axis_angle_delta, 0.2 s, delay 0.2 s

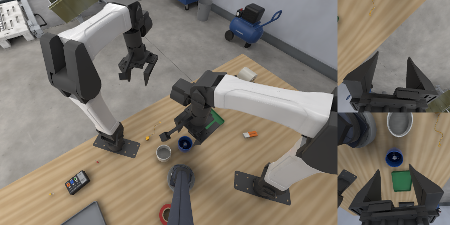R 133 16 104, 1 -2 -100, 52 85 -2, 75. L 288 265 171, 1 -3 -100, 5 100 -3, 75. Camera -94 19 631, 51 15 -85, 28 -96 0

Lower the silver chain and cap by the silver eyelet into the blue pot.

right position: 0.0 0.0 0.5; rotation: -0.96 0.28 -0.09 0.1
